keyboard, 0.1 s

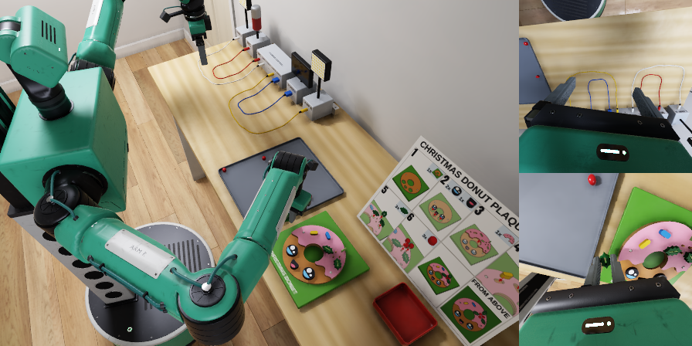R 30 859 545, -1 100 0, 82 1 -57, 19. L -232 665 1085, 0 100 0, -21 0 98, 110. Base. Camera 925, -4 77 63, 100 6 0

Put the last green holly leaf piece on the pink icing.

R> d24 s15 e4 x10
